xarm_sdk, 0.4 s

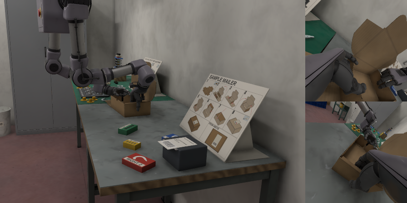R 370 -115 50, 4 1 -100, 0 100 1, 31, tips 15 24 124, 23 70 125, 5 70 126, -11 39 65, -27 38 60. L 384 114 70, -3 -99 -17, -100 2 9, 41, tips 18 -10 124, 24 -87 126, 5 -44 74, -11 -40 66, -27 -38 59. Base. Camera -214 -1432 420, 45 86 -23, 89 -46 3
right.set_servo_cartesian([370.2, -114.9, 49.8, 179.4, 2.1, -179.9])
right.set_gripper_position(278)
right.move_thumb(15.5, 23.6, 124.5)
right.move_index(22.5, 70.0, 125.4)
right.move_middle(5.0, 70.1, 125.9)
right.move_ring(-11.2, 39.1, 65.1)
right.move_little(-27.1, 37.7, 59.7)
left.set_servo_cartesian([384.4, 114.2, 70.3, 152.2, -79.0, -63.5])
left.set_gripper_position(360)
left.move_thumb(18.0, -9.7, 123.6)
left.move_index(24.1, -86.7, 126.4)
left.move_middle(5.0, -44.0, 74.1)
left.move_ring(-11.3, -40.2, 66.3)
left.move_little(-27.0, -37.5, 59.3)
base.move(0.0, 0.0, 0.0)

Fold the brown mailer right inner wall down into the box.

right.set_servo_cartesian([365.9, -118.6, 38.1, 179.4, 0.1, -180.1])
right.set_gripper_position(183)
right.move_thumb(15.5, 28.1, 124.5)
right.move_index(22.0, 64.5, 125.5)
right.move_middle(5.0, 63.5, 125.4)
right.move_ring(-11.2, 40.2, 66.1)
right.move_little(-27.2, 37.7, 59.4)
left.set_servo_cartesian([379.5, 113.4, 63.3, 147.8, -78.4, -59.3])
left.set_gripper_position(357)
left.move_thumb(13.2, -9.2, 123.6)
left.move_index(24.2, -85.1, 126.6)
left.move_middle(5.0, -44.0, 74.2)
left.move_ring(-11.5, -40.2, 65.9)
left.move_little(-27.3, -37.4, 59.0)
